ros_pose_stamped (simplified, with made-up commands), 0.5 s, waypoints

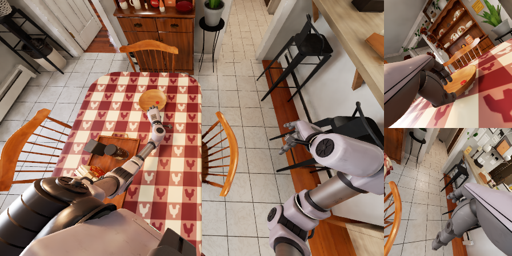R 522 -203 1168, 0 0 -100, 100 0 0, 96, tips 15 -12 123, 26 105 124, 5 106 125, -16 106 122, -40 102 103. L 490 481 826, 42 48 -77, -51 -57 -64, 27, tips 15 -26 124, 22 -67 125, 5 -68 126, -13 -68 122, -33 -69 109. Base. Head 30 67. Camera 210 29 1632, 34 20 -92, 50 -87 0
right_pose: {position: {x: 0.5218, y: -0.2034, z: 1.1676}, orientation: {x: 0.707, y: 0.707, z: 0.000, w: 0.000}}
right_gripper: {position: 0.0960}
right_thumb: {thumb_x: 0.0151, thumb_y: -0.0121, thumb_z: 0.1231}
right_index: {index_x: 0.0259, index_y: 0.1055, index_z: 0.1244}
right_middle: {middle_x: 0.0050, middle_y: 0.1063, middle_z: 0.1253}
right_ring: {ring_x: -0.0161, ring_y: 0.1062, ring_z: 0.1217}
right_little: {little_x: -0.0397, little_y: 0.1020, little_z: 0.1032}
left_pose: {position: {x: 0.4901, y: 0.4812, z: 0.8257}, orientation: {x: -0.879, y: 0.334, z: -0.120, w: 0.319}}
left_gripper: {position: 0.0268}
left_thumb: {thumb_x: 0.0150, thumb_y: -0.0259, thumb_z: 0.1240}
left_index: {index_x: 0.0223, index_y: -0.0674, index_z: 0.1253}
left_middle: {middle_x: 0.0050, middle_y: -0.0681, middle_z: 0.1258}
left_ring: {ring_x: -0.0127, ring_y: -0.0684, ring_z: 0.1218}
left_little: {little_x: -0.0327, little_y: -0.0690, little_z: 0.1093}
base: {forward: 0.0000, left: 0.0000, turn_left: 0.000}
head: {pan: 0.523, tilt: 1.169}

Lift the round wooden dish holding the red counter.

right_pose: {position: {x: 0.5217, y: -0.2035, z: 1.1676}, orientation: {x: 0.707, y: 0.707, z: 0.000, w: 0.000}}
right_thumb: {thumb_x: 0.0150, thumb_y: -0.0120, thumb_z: 0.1231}
right_index: {index_x: 0.0259, index_y: 0.1054, index_z: 0.1244}
left_pose: {position: {x: 0.4916, y: 0.4830, z: 0.8209}, orientation: {x: -0.879, y: 0.334, z: -0.120, w: 0.320}}
left_gripper: {position: 0.0270}
left_thumb: {thumb_x: 0.0151, thumb_y: -0.0256, thumb_z: 0.1241}
left_index: {index_x: 0.0222, index_y: -0.0676, index_z: 0.1254}
left_middle: {middle_x: 0.0050, middle_y: -0.0678, middle_z: 0.1261}
left_ring: {ring_x: -0.0130, ring_y: -0.0677, ring_z: 0.1218}
left_little: {little_x: -0.0324, little_y: -0.0684, little_z: 0.1093}
base: {forward: -0.0003, left: -0.0001, turn_left: 0.000}
head: {pan: 0.522, tilt: 1.167}
